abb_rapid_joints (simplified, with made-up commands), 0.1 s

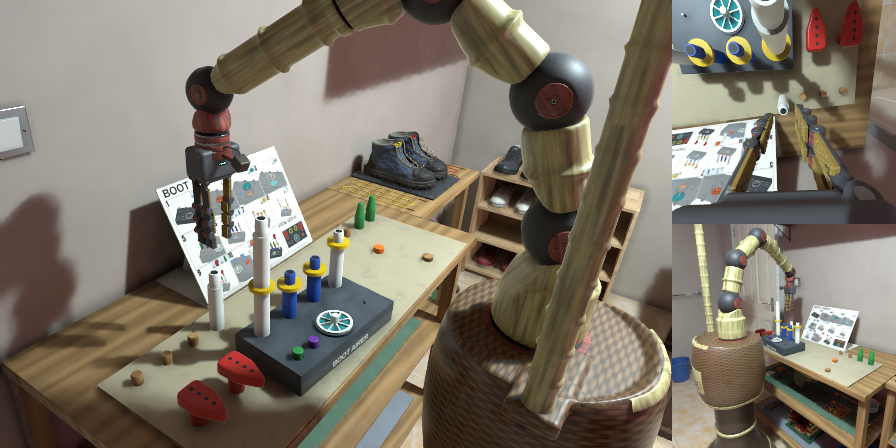R joints -21 18 26 80 1 57 22, 614 226 255, -1 1 -100, 3 100 1, 36. Torso joints 252. Camera -84 816 741, 51 -73 -45, -80 -60 6
MoveAbsJ [-20.6,18.0,25.5,79.8,1.3,56.7,21.5], v10, fine, tool0;
g_MoveTo 35.9;
Set_torso [251.6];

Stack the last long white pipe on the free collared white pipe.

MoveAbsJ [-20.2,21.4,26.9,78.5,1.3,52.8,21.1], v300, fine, tool0;
